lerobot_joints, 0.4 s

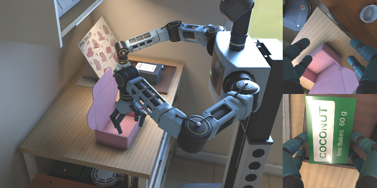R joints 69 56 -85 69 -106 80 19, 516 -450 29, -6 -18 -98, -100 7 5, 70, tips 19 -43 131, 19 43 131, -19 41 131, -19 -57 131. L joints 84 47 -71 99 -91 105 77, 485 204 236, -1 -1 -100, 90 44 -1, 69, tips 19 43 129, 19 -43 129, -19 -43 129, -19 43 129. Torso joints 765. Base. Camera 467 1172 1062, -3 -82 -58, -100 2 1
{"right_j1.pos": 69.2, "right_j2.pos": 56.4, "right_j3.pos": -85.2, "right_j4.pos": 69.1, "right_j5.pos": -105.9, "right_j6.pos": 79.7, "right_j7.pos": 18.8, "right_grip.pos": 63, "right_thumb_x.pos": 18.7, "right_thumb_y.pos": -43.2, "right_thumb_z.pos": 130.9, "right_index_x.pos": 18.6, "right_index_y.pos": 43.0, "right_index_z.pos": 131.0, "right_middle_x.pos": -18.6, "right_middle_y.pos": 41.1, "right_middle_z.pos": 131.0, "right_ring_x.pos": -18.6, "right_ring_y.pos": -57.1, "right_ring_z.pos": 131.2, "left_j1.pos": 83.6, "left_j2.pos": 47.0, "left_j3.pos": -70.6, "left_j4.pos": 99.1, "left_j5.pos": -91.3, "left_j6.pos": 104.8, "left_j7.pos": 77.5, "left_grip.pos": 62, "left_thumb_x.pos": 18.6, "left_thumb_y.pos": 43.0, "left_thumb_z.pos": 129.4, "left_index_x.pos": 18.6, "left_index_y.pos": -42.6, "left_index_z.pos": 129.2, "left_middle_x.pos": -18.6, "left_middle_y.pos": -42.8, "left_middle_z.pos": 129.3, "left_ring_x.pos": -18.6, "left_ring_y.pos": 43.0, "left_ring_z.pos": 129.1, "t1.pos": 764.6, "forward.pos": 0.0, "left.pos": 0.0, "turn_left.pos": 0.0}

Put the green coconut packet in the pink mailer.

{"right_j1.pos": 73.8, "right_j2.pos": 56.8, "right_j3.pos": -83.8, "right_j4.pos": 71.7, "right_j5.pos": -105.4, "right_j6.pos": 86.5, "right_j7.pos": 19.5, "right_grip.pos": 48, "right_thumb_x.pos": 18.6, "right_thumb_y.pos": -25.2, "right_thumb_z.pos": 128.9, "right_index_x.pos": 18.6, "right_index_y.pos": 21.0, "right_index_z.pos": 129.0, "right_middle_x.pos": -18.6, "right_middle_y.pos": 19.8, "right_middle_z.pos": 129.2, "right_ring_x.pos": -18.6, "right_ring_y.pos": -32.6, "right_ring_z.pos": 133.3, "left_j1.pos": 83.6, "left_j2.pos": 47.1, "left_j3.pos": -70.6, "left_j4.pos": 99.3, "left_j5.pos": -91.3, "left_j6.pos": 104.8, "left_j7.pos": 77.5, "left_grip.pos": 62, "left_thumb_x.pos": 18.6, "left_thumb_y.pos": 42.7, "left_thumb_z.pos": 129.4, "left_index_x.pos": 18.6, "left_index_y.pos": -42.9, "left_index_z.pos": 129.2, "left_middle_x.pos": -18.6, "left_middle_y.pos": -43.1, "left_middle_z.pos": 129.3, "left_ring_x.pos": -18.6, "left_ring_y.pos": 43.5, "left_ring_z.pos": 129.4, "t1.pos": 764.7, "forward.pos": 0.1, "left.pos": 0.0, "turn_left.pos": 0.0}
